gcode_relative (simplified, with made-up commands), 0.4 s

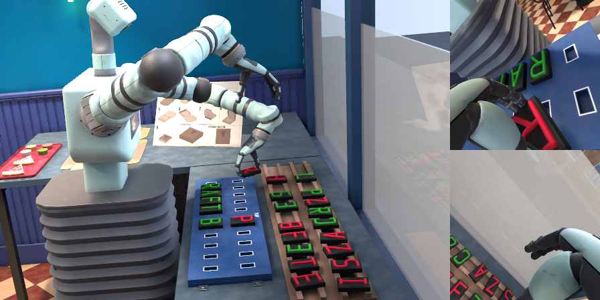R 440 -176 427, 0 0 -100, 100 0 0, 81, tips 13 -10 103, 18 89 104, 3 90 105. L 421 260 73, 0 0 -100, 86 50 0, 68, tips 12 1 106, 18 -79 106, 4 -80 105. Base. Camera 349 -1604 743, 0 95 -30, 100 -2 -8

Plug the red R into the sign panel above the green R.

T1 G91 G1 X-0.1 Y-0.4 Z0.0
T2 G91 G1 X-36.0 Y-13.3 Z-11.6 A0.1 B-0.1 C-25.4 S53.0
